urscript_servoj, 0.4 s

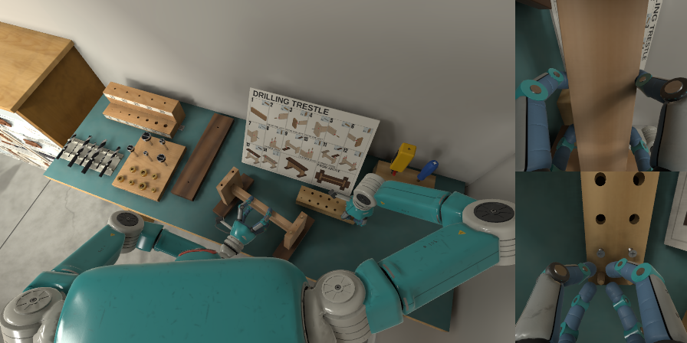R joints 59 87 -96 116 -105 51 -63, 320 -433 50, -1 0 -100, 33 -94 0, 19, tips 0 -16 123, 16 0 123, 0 16 123, -16 0 123. L joints 50 6 -106 94 -50 -75 -27, 344 -127 101, 79 -62 -3, 45 54 71, 78, tips 0 48 123, 44 0 123, 0 -43 122, -49 0 122. Torso joints 571. Base. Camera 28 -166 1025, 44 4 -90, -4 -100 -7
servoj([1.0212, 1.5192, -1.6767, 2.0333, -1.8263, 0.8936, -1.0922]) # right
rq_move(216) # right
set_thumb([0.000, -0.016, 0.123]) # right
set_index([0.016, 0.000, 0.123]) # right
set_middle([0.000, 0.016, 0.123]) # right
set_ring([-0.016, 0.000, 0.123]) # right
servoj([0.8686, 0.1111, -1.8470, 1.6429, -0.8729, -1.3116, -0.4648]) # left
rq_move(97) # left
set_thumb([0.000, 0.048, 0.123]) # left
set_index([0.044, 0.000, 0.123]) # left
set_middle([0.000, -0.043, 0.122]) # left
set_ring([-0.049, 0.000, 0.122]) # left
set_torso([0.571])
set_base([0.000, 0.000, 0.0000])

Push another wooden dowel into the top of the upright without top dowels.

servoj([1.0199, 1.5171, -1.6766, 2.0330, -1.8297, 0.8925, -1.0891]) # right
rq_move(226) # right
set_thumb([0.000, -0.010, 0.122]) # right
set_index([0.012, 0.000, 0.123]) # right
set_middle([0.000, 0.012, 0.123]) # right
set_ring([-0.012, 0.000, 0.123]) # right
servoj([0.8690, 0.1119, -1.8458, 1.6461, -0.8736, -1.3128, -0.4663]) # left
rq_move(128) # left
set_thumb([0.000, 0.004, 0.107]) # left
set_index([-0.016, -0.005, 0.087]) # left
set_middle([0.008, 0.015, 0.083]) # left
set_ring([0.005, -0.003, 0.096]) # left
set_base([0.000, 0.000, -0.0006])
